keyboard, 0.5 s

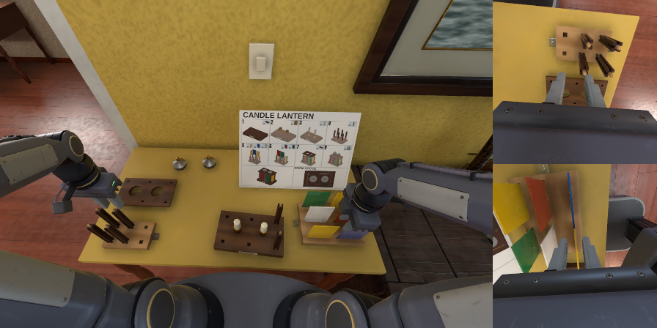R 280 573 247, 0 100 0, -5 0 -100, 22. L -375 537 286, 1 100 -1, -100 1 4, 30. Base. Camera 1527, 0 78 62, 100 0 0

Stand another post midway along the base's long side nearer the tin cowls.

L> a14 f79 w2
